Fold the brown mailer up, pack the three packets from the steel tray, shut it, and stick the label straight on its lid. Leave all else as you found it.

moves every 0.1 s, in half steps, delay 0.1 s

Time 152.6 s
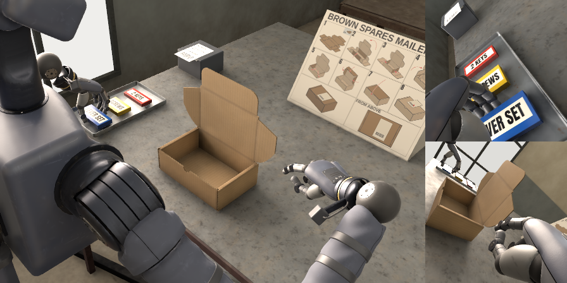C538 R551681441483591539462458582000t533578595i529610622m505540564r490537559l478538555e524684353 L414707553500600500428500430048t515486625i521423626m504423625r488422622l472420609e327673497

Li500503500m500501500r500507500l500507500
Lt500487498i500506499m500502499
Lt501478496i500509498m500504498r500503499
Lt501477496i500510498r500504499
Lt501477496i500512498m500507499l500502500
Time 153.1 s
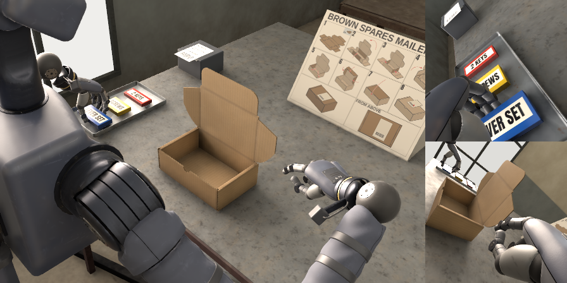C538 R551681441483591539462458582000t533578595i529610622m505540564r490537559l478538555e524684353 L414708553500600500428500430045t516484625i521425625m504424625r488425622l472428609e327673497

Li500513498r500504499
hold
Lt500477495
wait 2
L500484500
L500460500
L501440498
L507430495
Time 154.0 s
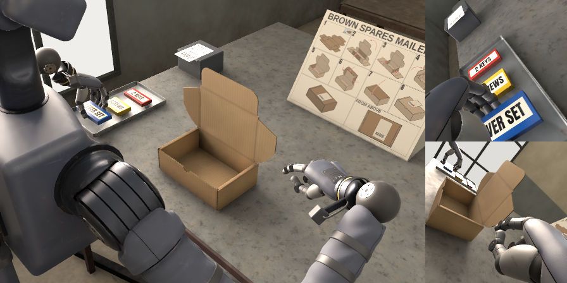C538 R551681441483591539462458582000t533578595i529610622m505540564r490537559l478538555e524684353 L414700552500600500428500430045t516484625i521425626m504425626r488425622l472428610e327671500

L519432487
L534444476
L554460462
L573476449
L570488452
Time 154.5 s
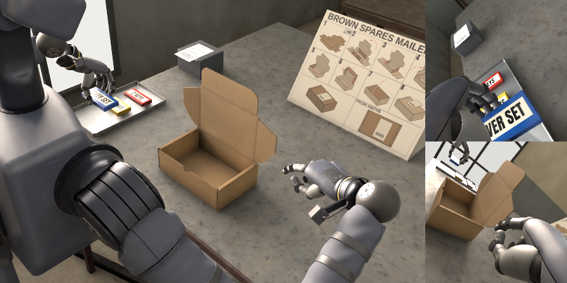C538 R551681441483591539462458582000t533578595i529610622m505540564r490537559l478538555e524684353 L426687544500600500428500430045t516484625i521425626m504425626r488425622l472428610e332660513

L555494461e526422559
L543496469e529456543
L538496472e542522528
L549496465e570580523
L567496453e603594528
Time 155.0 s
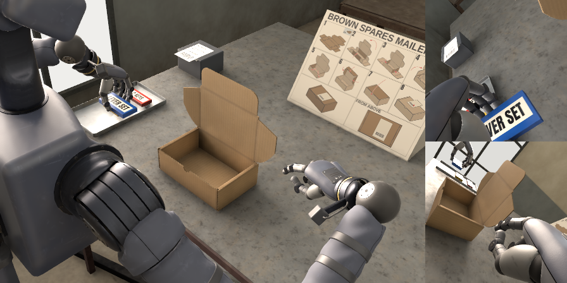C538 R551681441483591539462458582000t533578595i529610622m505540564r490537559l478538555e524684353 L439687535500600500429500430045t516484625i521425626m504425626r488425622l472428610e343659525

L582494444500500500500t499477495e627584531
R501500498 L588492438e642572525
L589492437
L588494438e640536510
L586494437e626500514
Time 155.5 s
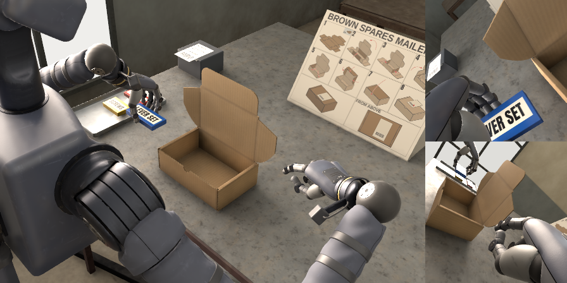C538 R551681441483591539462458582000t533578595i529610622m505540564r490537559l478538555e524684353 L462685519500600500429500430045t515484624i521425626m504425626r488425622l472428610e380676530

L583496434e616474519
L582498433e610462516
L580502432e607456508
L576506434e599452501
L569514438e588452496
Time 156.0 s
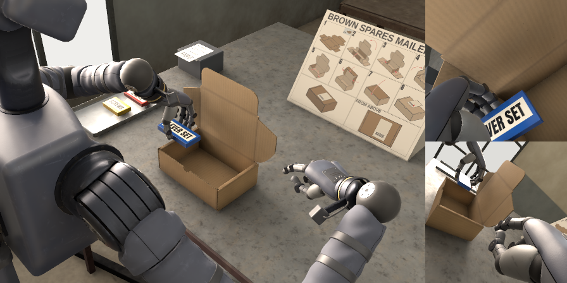C538 R551681441483591539462458582000t533578595i529610622m505540564r490537559l478538555e524684353 L485686500500600500429500430045t515484624i521425626m504425626r488425622l472428610e410667533

L559526448498498499500e570474486
L545536460e548504478
L532546472e525522477
L519550484e506524484
L507550492e495522490
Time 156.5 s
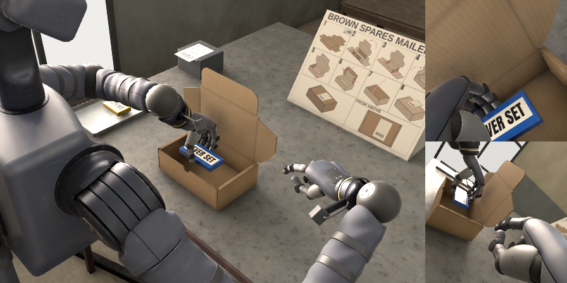C538 R551681441483591539462458582000t533578595i529610622m505540564r490537559l478538555e524684353 L496697490500600500429500429045t515484624i521425626m504425626r488425622l472428610e422667528

L501546498
L500540500
L500534500
L498526499
L500512500
